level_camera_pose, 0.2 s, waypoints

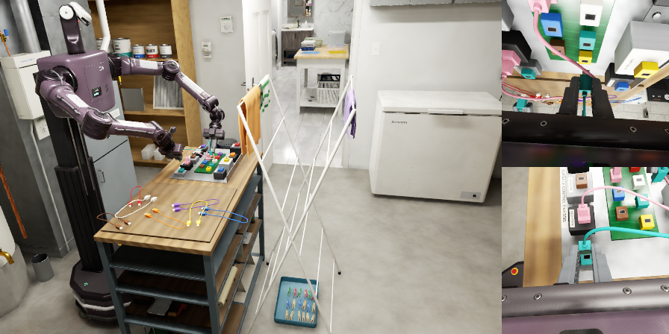R -400 735 1689, 16 74 65, 97 0 -24, 15. L -242 748 1796, -15 74 -65, 97 0 -23, 15. Base. Camera 848, -2 43 90, 100 4 0
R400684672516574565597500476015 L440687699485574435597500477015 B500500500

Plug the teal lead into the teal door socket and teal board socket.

R400684672516574565597500476000 L439688699484575436597500476000
